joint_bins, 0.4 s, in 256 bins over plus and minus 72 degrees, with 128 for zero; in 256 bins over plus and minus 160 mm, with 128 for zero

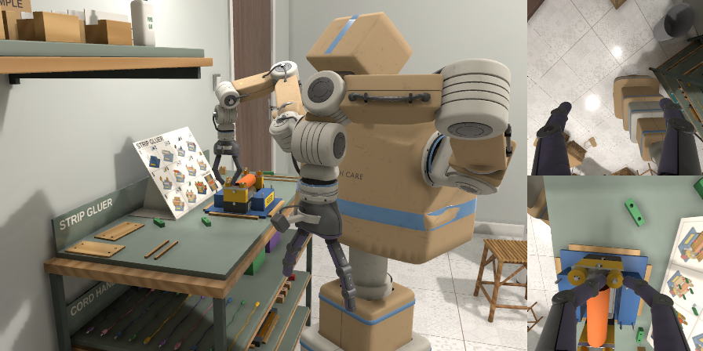R joints 52 140 -70 114 -70 23 125, 32 -619 942, 0 0 -100, 62 -78 0, 22, tips 0 -20 146, 0 18 146. L joints 125 26 -106 100 -84 29 -109, 391 219 995, 0 0 -100, 0 -100 0, 126, tips 0 75 146, 0 -74 147. Torso joints 442. Base. Camera 876 728 1354, -58 -78 -24, -80 60 -1

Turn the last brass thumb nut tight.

128 128 128 128 127 128 180 15 128 124 129 128 133 129 128 128 128 128 128 128 128 255 128 128 128 128 128 128 128 128 128 128
